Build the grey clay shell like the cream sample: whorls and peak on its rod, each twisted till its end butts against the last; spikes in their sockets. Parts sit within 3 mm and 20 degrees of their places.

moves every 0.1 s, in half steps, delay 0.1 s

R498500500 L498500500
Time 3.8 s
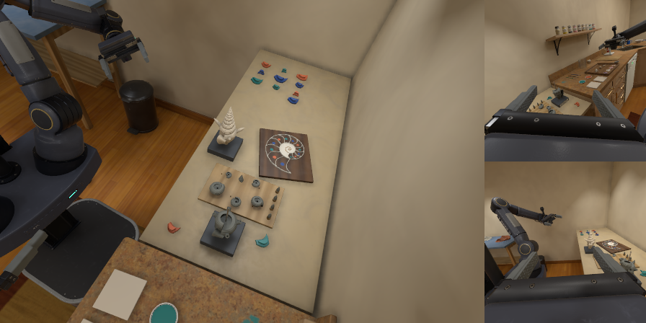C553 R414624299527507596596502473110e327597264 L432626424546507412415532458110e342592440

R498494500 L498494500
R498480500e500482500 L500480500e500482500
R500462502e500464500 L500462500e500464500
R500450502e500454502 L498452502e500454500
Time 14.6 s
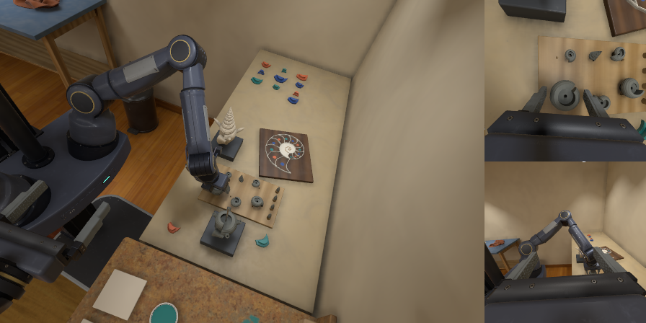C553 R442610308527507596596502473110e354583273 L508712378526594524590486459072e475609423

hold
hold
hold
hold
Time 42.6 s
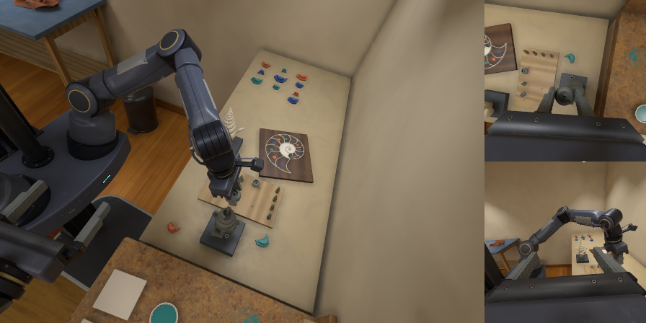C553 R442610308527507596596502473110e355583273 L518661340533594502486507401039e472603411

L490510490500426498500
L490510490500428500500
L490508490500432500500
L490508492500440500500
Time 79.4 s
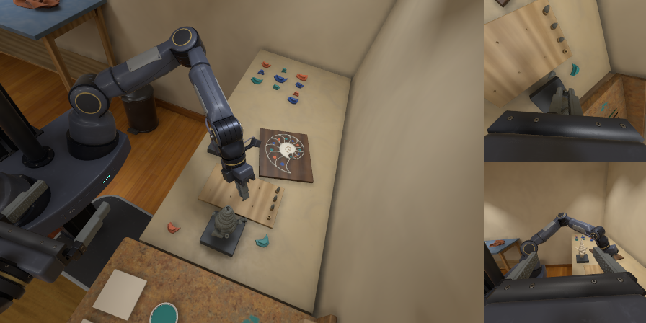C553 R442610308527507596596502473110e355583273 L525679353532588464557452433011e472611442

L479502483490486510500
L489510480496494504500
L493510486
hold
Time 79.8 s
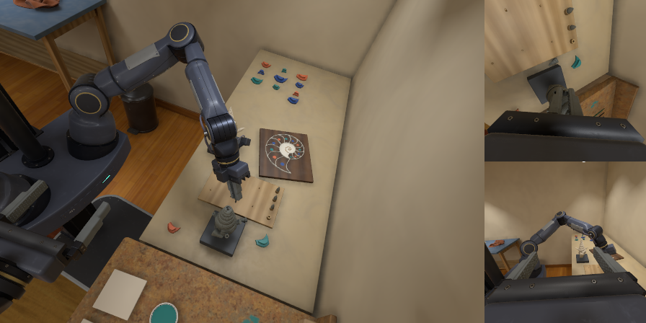C553 R442610308527507596596502473110e355583273 L521680349529588462567453443011e472611441

hold
hold
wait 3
L490508506
L484518511500502498500
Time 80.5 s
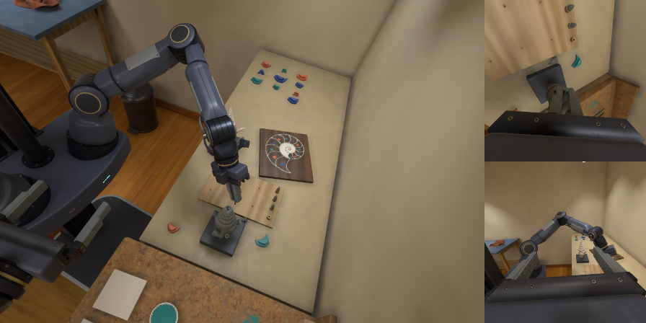C553 R442610308527507596596502473110e355583273 L521680349529587462566452442011e472610441

L482522513
L484518511
L488512504
L494508498
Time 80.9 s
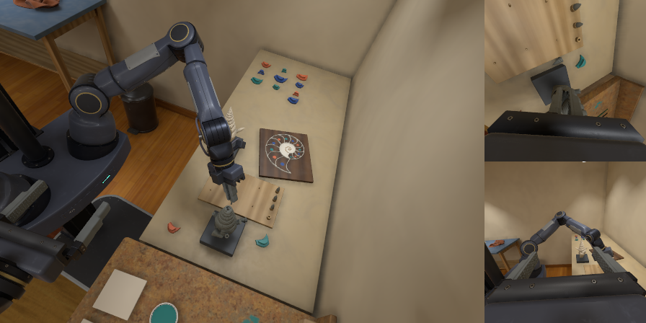C553 R442610308527507596596502473110e355583273 L518685351530587461566452442011e472610443

L496506492
L498508490
L495512486
L495514484
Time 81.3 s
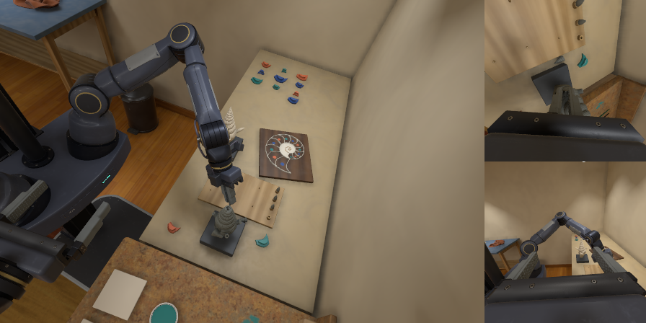C553 R442610308527507596596502473110e355583273 L518686349530587461566452442011e473611441

L496510488
hold
hold
L498500500500500500514
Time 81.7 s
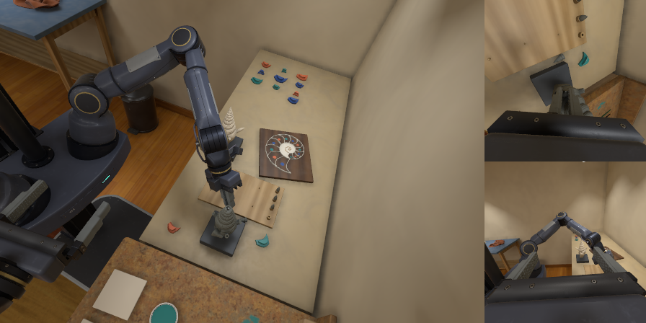C553 R442610308527507596596502473110e355583273 L517688347530587462566452442011e474612439

hold
hold
hold
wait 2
L496492506
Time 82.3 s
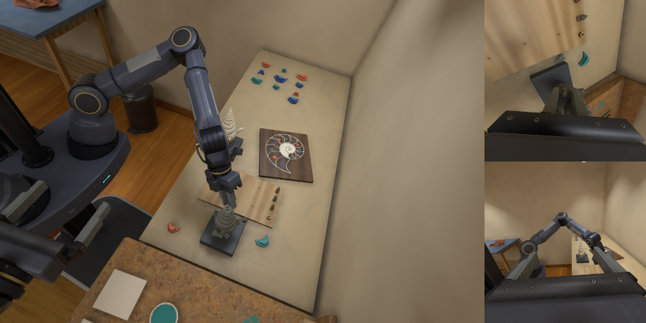C553 R442610308527507596596502473110e355583273 L517688347530587462566452442025e474612439

L495478516
L501468526502504498500e487492523
L509464534506510494500e487494525
L525480533514520487500
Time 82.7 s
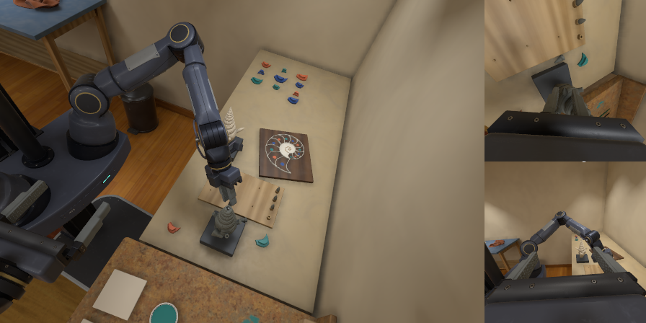C553 R442610308527507596596502473110e354583273 L517684351530587462564452440025e471610443

L545504528525534479500
L561524522533546473500
L571530521537552469500
L575532523539554466500
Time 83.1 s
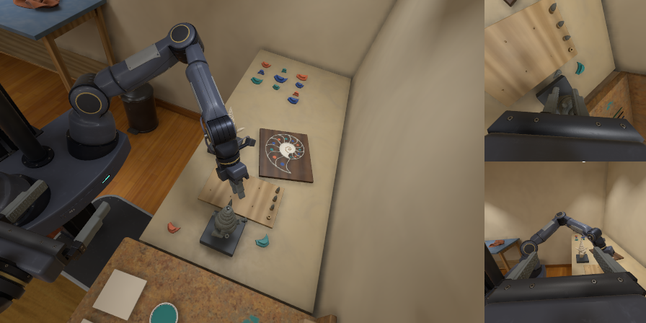C553 R442610308527507596596502473110e355583273 L528685356535589470537457418025e474614441

L577532523541554466500
L575528521539554466500
L573528521537552467500
L565530518533546469500
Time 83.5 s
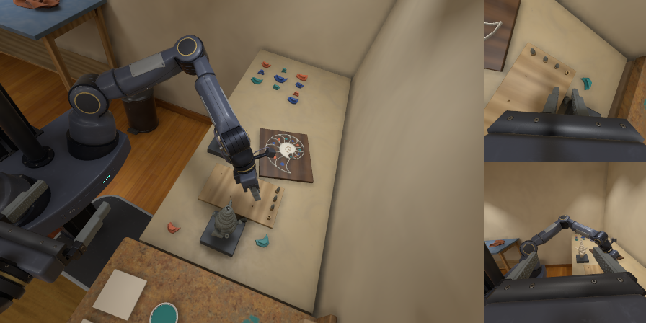C553 R442610308527507596596502473110e354583273 L544692361546586479493479402025e478620437

L557532512527538475500
L538530507517526483500
L522530503
L508522500
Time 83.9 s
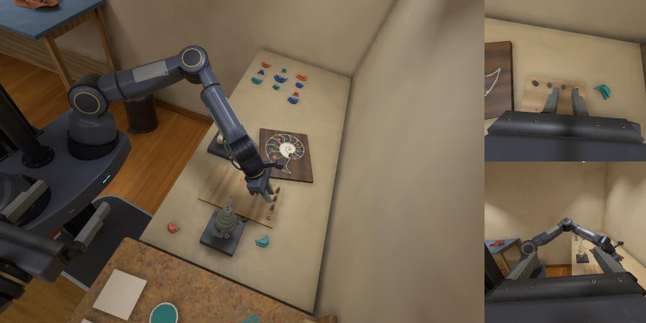C553 R442610308527507596596502473110e354583273 L555699363554582481468499405025e480625434

L502510500500500498500
hold
L498498500500500500500
hold
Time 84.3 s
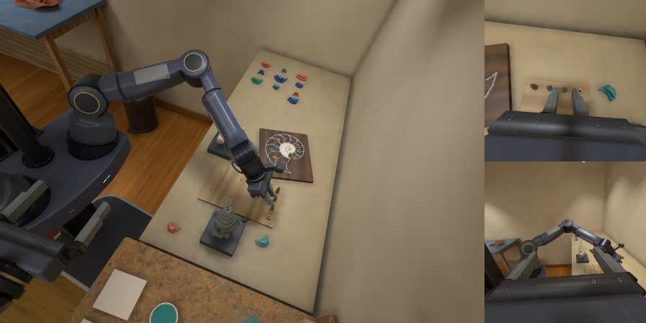C553 R442610308527507596596502473110e354583273 L556702363554582481468500405025e481626433

hold
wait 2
L502508498
L506522496e508526494
L510536496
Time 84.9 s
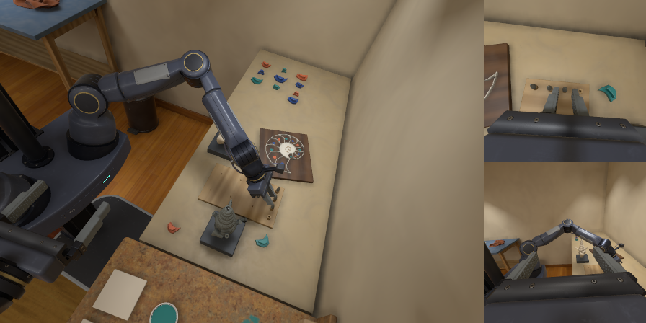C553 R442610308527507596596502473110e354583273 L556703362554582481468499405025e482628433

L512540498
L510534498
L506524498
L502512500
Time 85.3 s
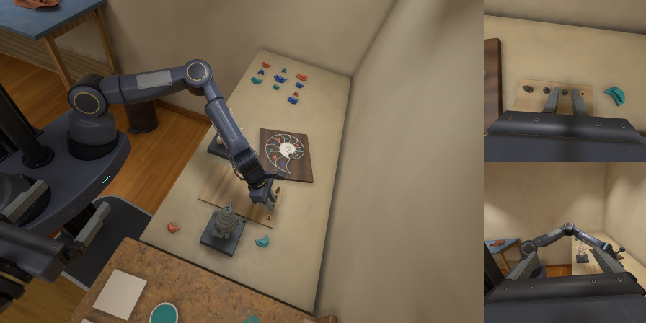C553 R442610308527507596596502473110e354583273 L559711361554582481468499405025e483634430

hold
hold
L498498502502500500475
hold
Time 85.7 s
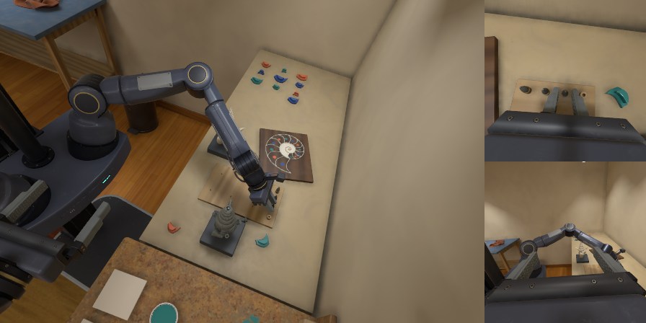C553 R442610308527507596596502473110e354583273 L559712361554582481468500405025e483634430

L498498500500500500500
hold
hold
hold
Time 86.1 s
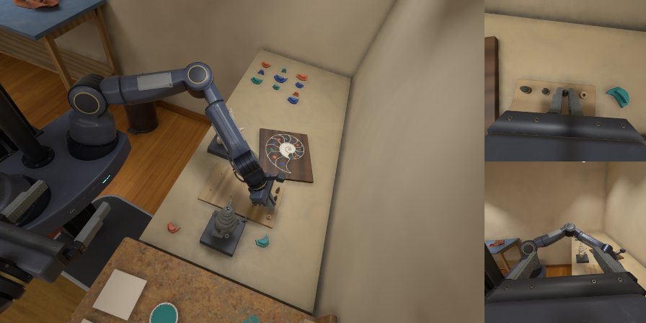C553 R442610308527507596596502473110e354583273 L559712361554582481468500405011e483634430

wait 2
L498480500
L494462500500502498500
L476446503502512490500
L452444506505524482500
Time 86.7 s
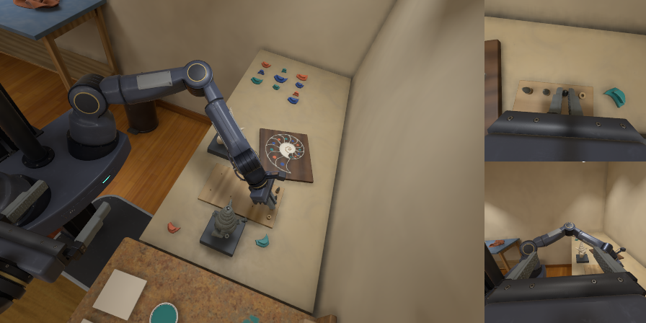C553 R442610308527507596596502473110e354583273 L558707361555581481466500406011e482629432

L426438507507538474500e464434557
L404438506509550466500e455436570
L392440502511554462500e453452572
L386442496510556460500e451466572
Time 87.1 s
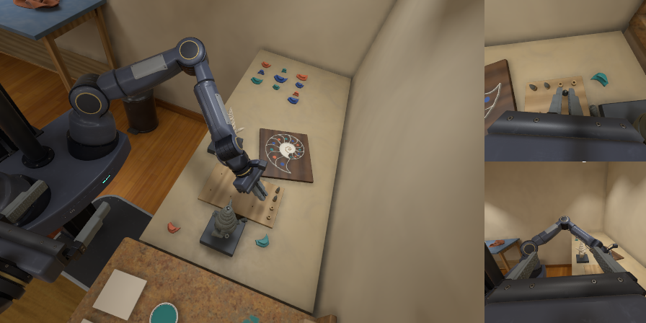C553 R442610308527507596596502473110e354583273 L542694363564570467442516420011e473616446

L385450484510558460500e459486566
L383460471510560460500e468506559
L384470454510558460500e486526545
L388480446510556460500
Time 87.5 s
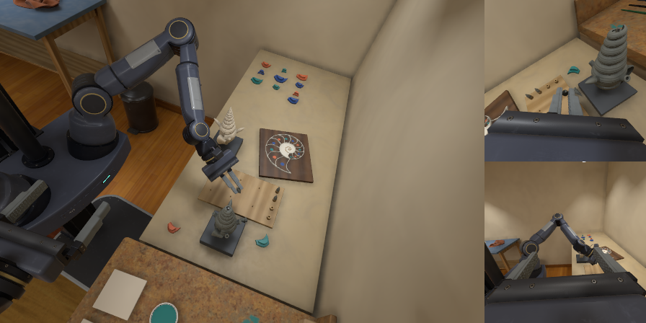C553 R442610308527507596596502473110e355583273 L518685359564554446423541451011e466616458

L390488440508556460500
L400494442509550464500
L426500451507538474500
L452508462505528482500
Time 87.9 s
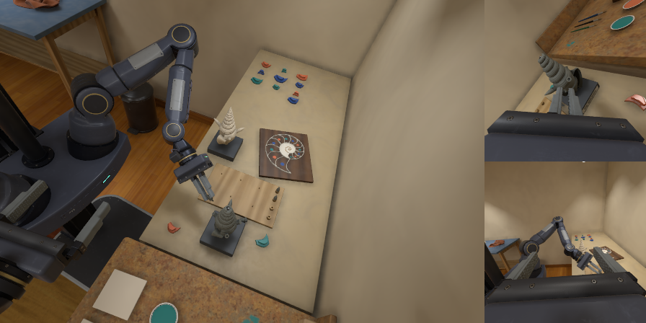C553 R442610308527507596596502473110e355583273 L496683347553542427425564483011e469623459

L483516477502516490500
L508518488500506496500
L510512494
hold
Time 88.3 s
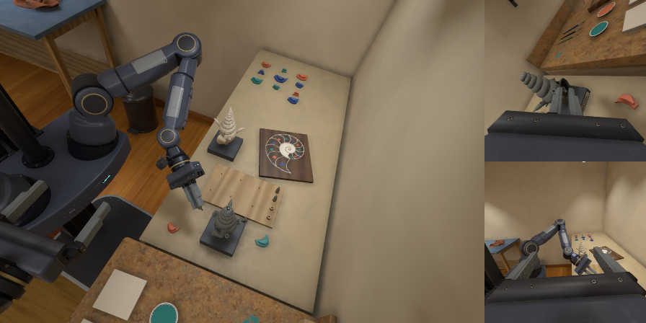C553 R442610308527507596596502473110e355583273 L494686342548540422428569492011e472628458

hold
L498498502
hold
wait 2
L512490498
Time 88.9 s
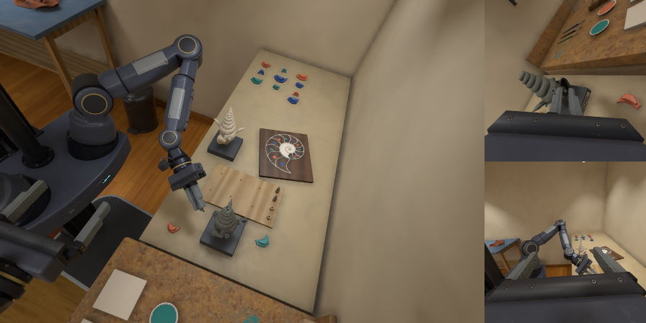C553 R442610308527507596596502473110e355583273 L494686342548540422428569491011e472628458

L524482495500500498500
L528480495
L524482495
L516490497
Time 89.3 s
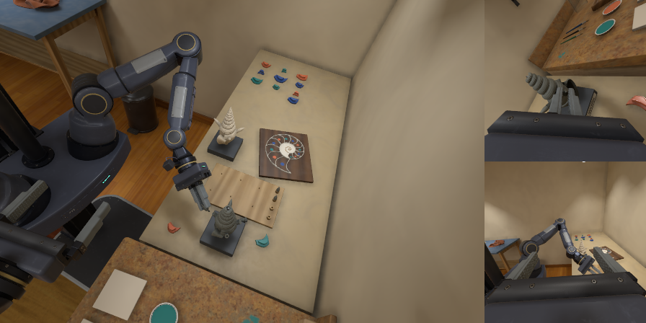C553 R442610308527507596596502473110e355583273 L500683341549540422429570492011e471624456

L508500498
L506508498
L508510498
L512512496
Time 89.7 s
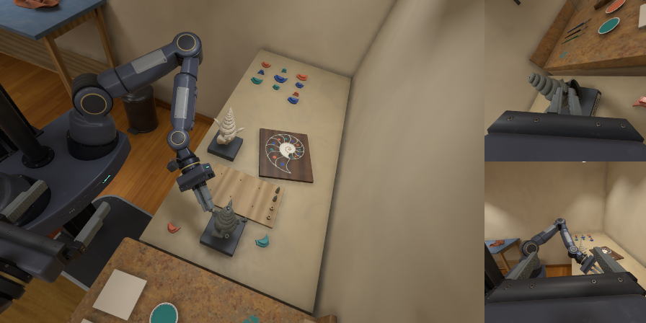C553 R442610308527507596596502473110e355583273 L502684340549540422429570491011e472626456

L514512495502500500500
L510508498
hold
hold
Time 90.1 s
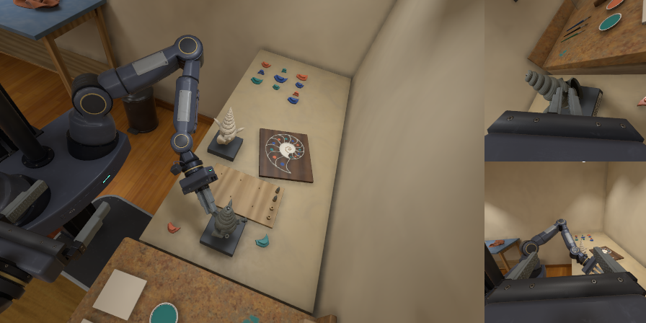C553 R442610308527507596596502473110e355583273 L504686339548540422429570492011e473627455

hold
L502502500500498500515
L502502500500498500514
hold
L502502500500500500500
hold
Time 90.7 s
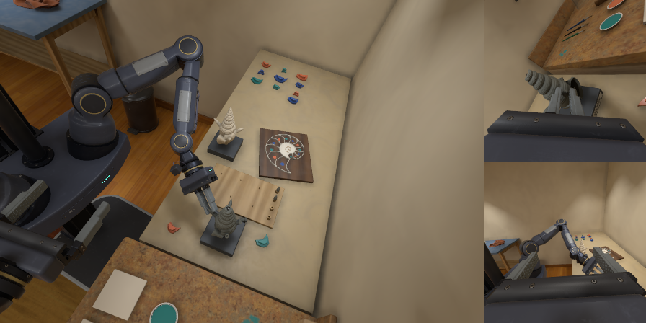C553 R442610308527507596596502473110e355583273 L504686339549540423429570492026e473628455

hold
L492492506
L485484515
L479478525500498500500
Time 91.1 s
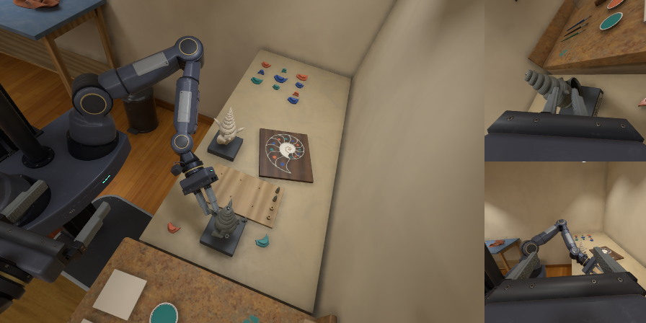C553 R442610308527507596596502473110e355583273 L503685340548540422429570492025e472626456

L479474537498494504500
L500482550494482512500
L536498559489470520500
L567512569485458529500
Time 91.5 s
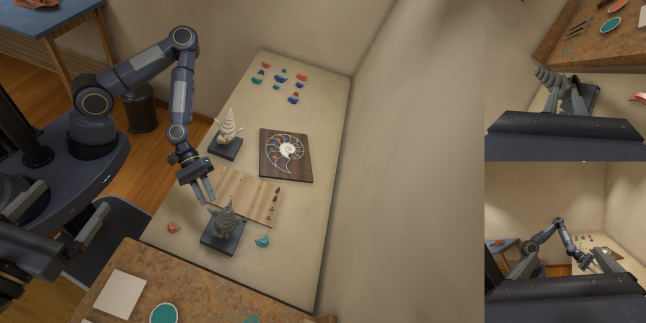C553 R442610308527507596596502473110e355583273 L502682348553541426426565484025e466622462

L583520575481454533500
L591522573481448535500
L599526568481446537500
L600526552481448537500
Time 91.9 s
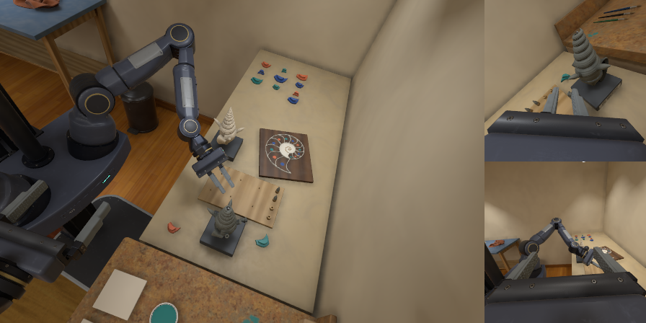C553 R442610308527507596596502473110e355583273 L520686363565547441424542450025e465623465

L608526542481446537500
L609526530481446537500
L609526520483446535500e541496430
L599528512485454531500e541508432
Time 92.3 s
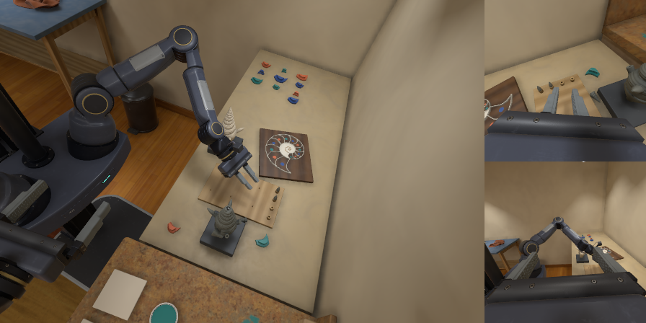C553 R442610308527507596596502473110e355583273 L544692371570559460442514420025e471622454

L582532505487464527500e538518438
L556532502493476516500
L530530499
L512520498500496502500
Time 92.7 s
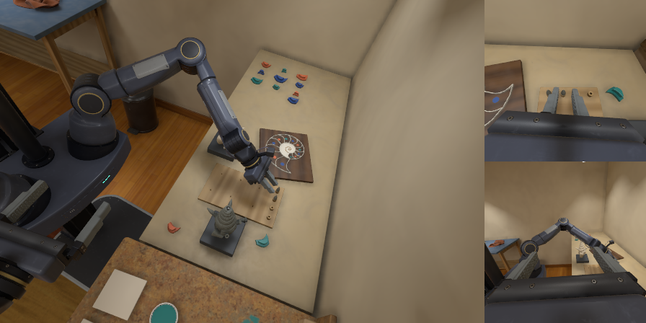C553 R442610308527507596596502473110e354583273 L559699372567568471461499408025e477626445

L502506498
L498500500
hold
hold
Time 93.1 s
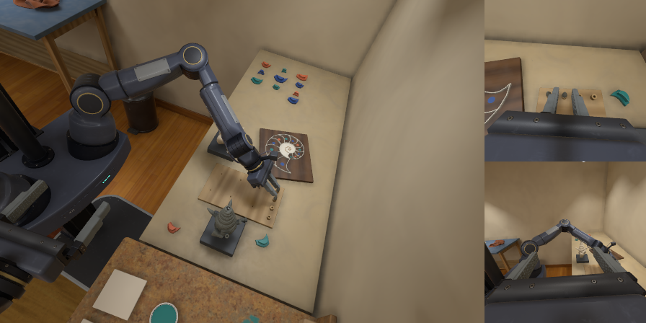C553 R442610308527507596596502473110e354583273 L560701372567568472462499408025e478627445

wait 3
L502508498
L508520494
L514534491
L516540491500500498500
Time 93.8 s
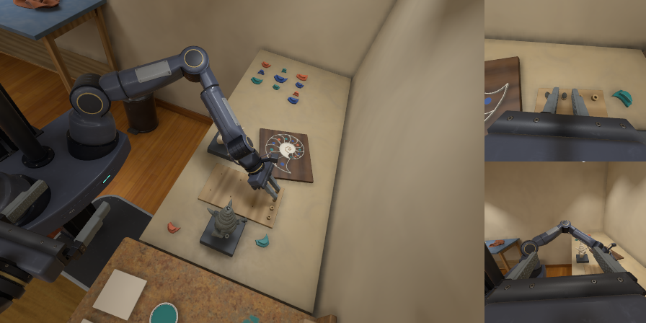C553 R442610308527507596596502473110e354583273 L562705371567568472462499408025e479631443

L512534496
L508522496
L502510498
hold
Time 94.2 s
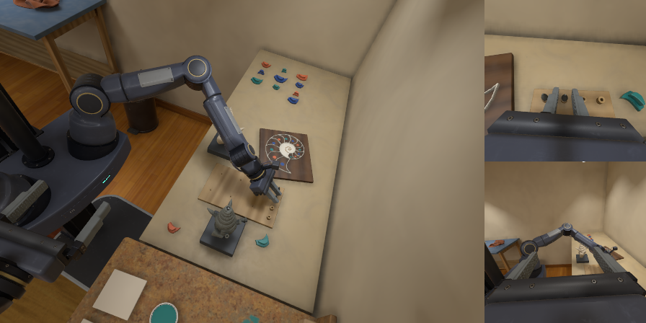C553 R442610308527507596596502473110e354583273 L565711370568568472462500408025e481636441

hold
L498498500500500500475
hold
hold
hold
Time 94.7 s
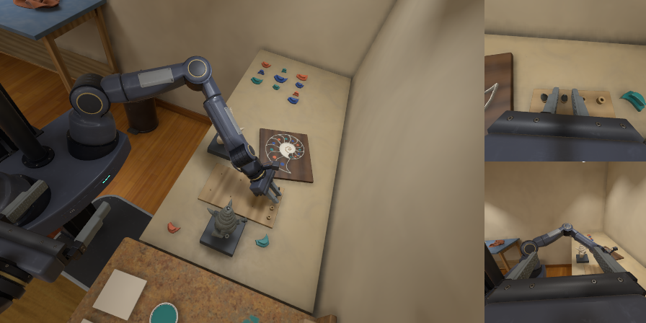C553 R442610308527507596596502473110e354583273 L565711369568568472462500408014e481636441

L498498502
hold
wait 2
L498484500
L498468498502500500500
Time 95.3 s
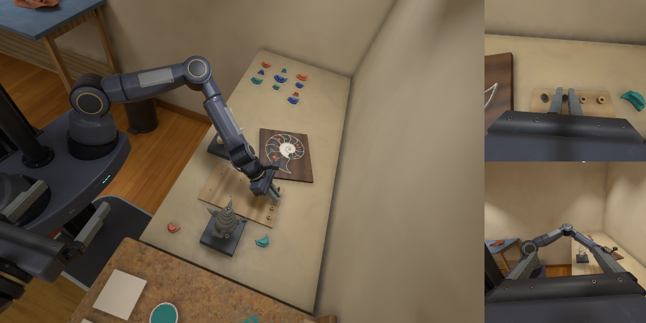C553 R442610308527507596596502473110e354583273 L565710370568568472462500408011e481635441

L497454482506502502500
L497450462512504504500
L495450434518504503500e512476436
L493452414524504505500e515486413
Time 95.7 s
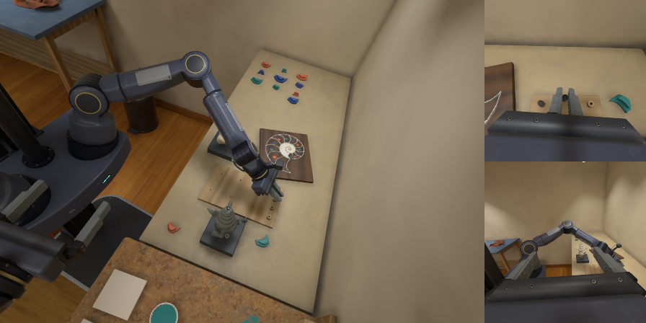C553 R442610308527507596596502473110e354583273 L564701362566571476460506409011e481628433

L492452400526504505500
L490454402528504507500
L482452403528506507500
L474454405530506507500
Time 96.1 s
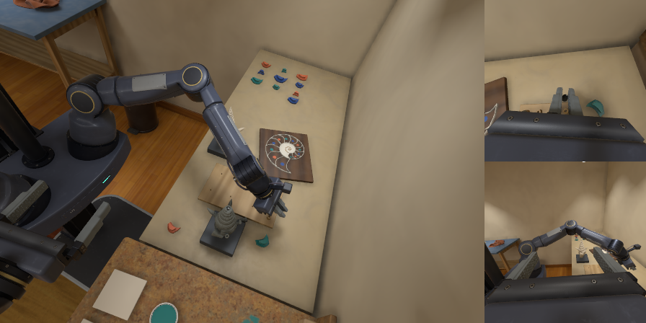C553 R442610308527507596596502473110e354583273 L562691341562578489456522413011e483626411

L460458409530506505500
L445462412530506507500
L429466425530506507500
L417472435530506507500
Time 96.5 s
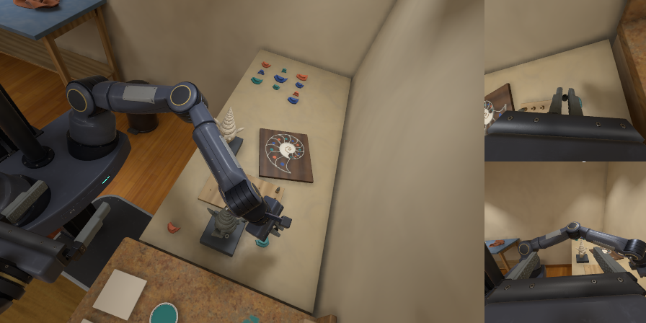C553 R442610308527507596596502473110e354583273 L551683323557582504450539422011e478625388

L410476443530506505500
L404482450528506507500
L404484454526504507500
L415486463524504505500
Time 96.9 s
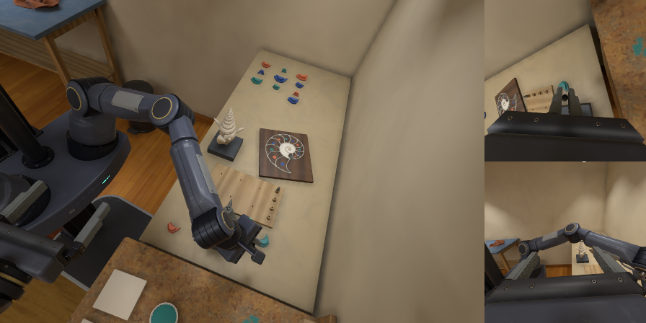C553 R442610308527507596596502473110e354583273 L531679311554582519445551434011e470623373

L431494477518504503500
L450504494512502504500
L472512511
L487516519502500502500
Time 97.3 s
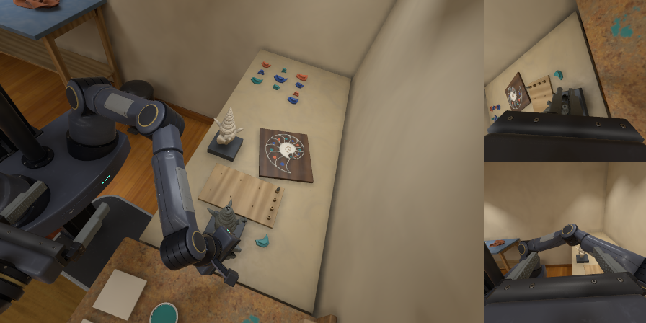C553 R442610308527507596596502473110e354583273 L520680309553581526443557440011e466623368

L497510516
hold
hold
hold
hold
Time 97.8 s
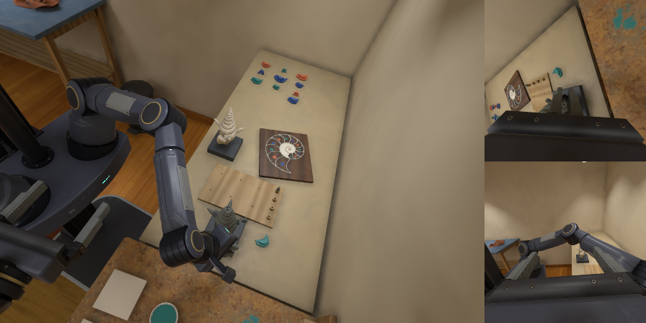C553 R442610308527507596596502473110e354583273 L520681310553581526443556440011e467622370

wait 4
L498498504
hold
hold
L500498504
hold
L498500504
L496506510
L495514520
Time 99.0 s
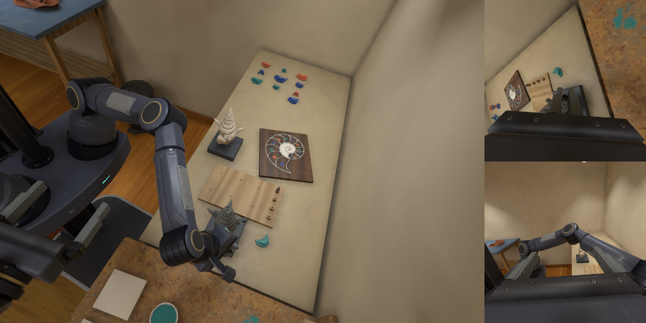C553 R442610308527507596596502473110e354583273 L520682311553581526443557441011e468622371

L495522530
L493528532
L495524528502500500500
L495518522
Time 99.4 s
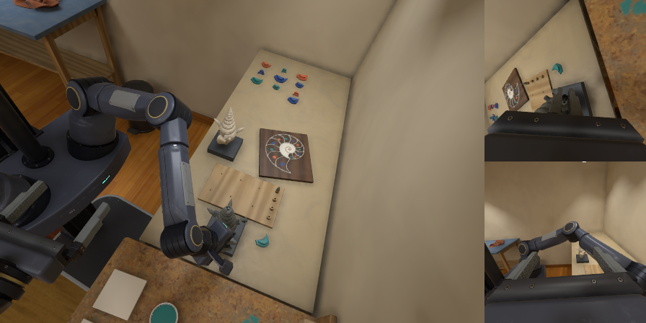C553 R442610308527507596596502473110e354583273 L519687317553581526443557441011e471621376

L497510516
L496506512
L496506510
L496510512
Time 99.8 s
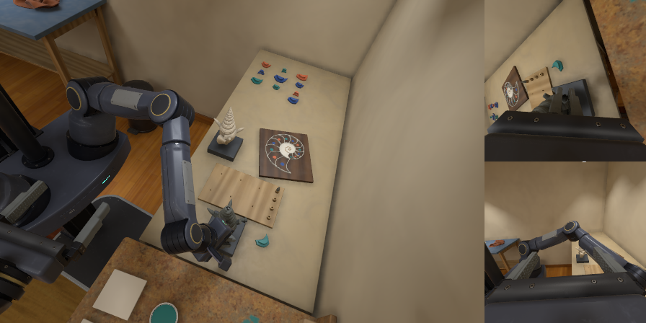C553 R442610308527507596596502473110e354583273 L519689319553580527443557441011e472621378

L497512516
L497516522
L497518522
L497518522
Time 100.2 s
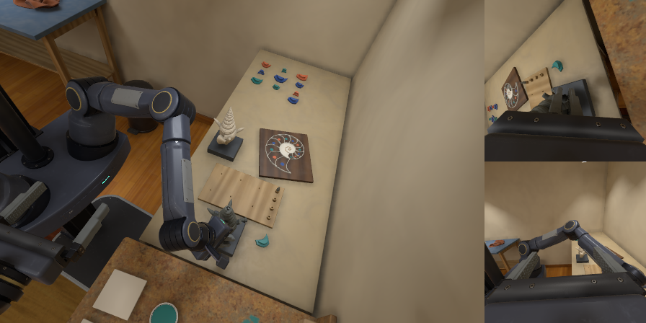C553 R442610307527507596596502473110e354583273 L518689319555580525443558441011e472620379

hold
hold
L500510512
L502486492
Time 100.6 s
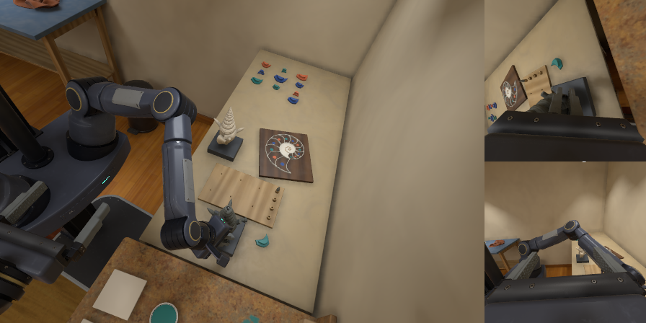C553 R442610308527507596596502473110e355583273 L518691321553581526443557441011e473621380

L503474480
L505466472
L505464468
L505466468498500500500
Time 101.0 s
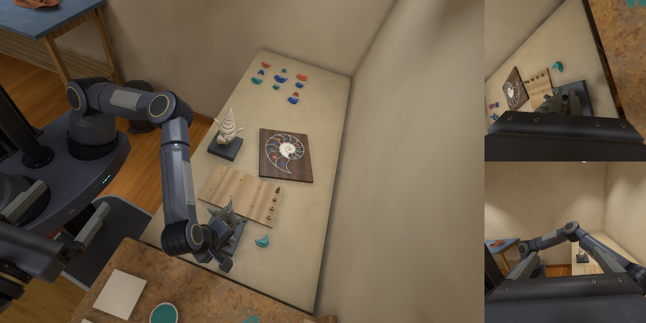C553 R442610308527507596596502473110e354583273 L519686315553581527443557441011e470622374

L503472474
L503478482
L502488492
L500494500
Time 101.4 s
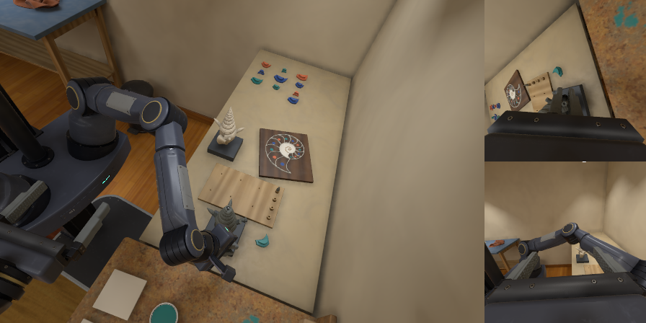C553 R442610308527507596596502473110e354583273 L520681311553581526443556440011e467622370

L498498502
hold
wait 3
L496506512
L495516520
